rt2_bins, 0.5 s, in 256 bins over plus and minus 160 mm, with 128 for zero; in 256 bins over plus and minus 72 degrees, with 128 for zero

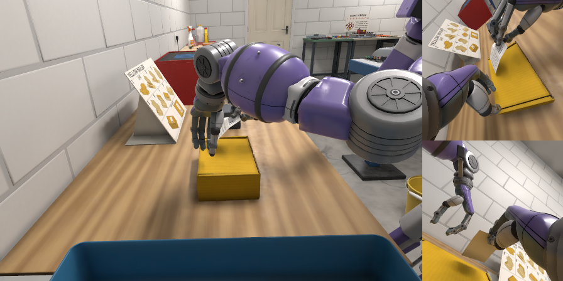R 554 37 971, 85 27 -45, 43 14 89, 0, tips 15 41 123, 21 51 126, 5 54 125, -13 51 121. L 588 177 934, 2 17 -99, -52 84 14, 34, tips 14 -23 124, 21 -71 126, 4 -72 125, -13 -72 122. Base. Camera 395 747 1210, 29 -87 -39, -95 -30 -4

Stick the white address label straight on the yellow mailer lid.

0 128 138 128 128 127 128 255 129 128 129 128 128 128 128 127 127 128 128 128 128 128 128 128 128 128 165 128 128 128 128 128 128 128 128 128 128 128 128 128 128 128
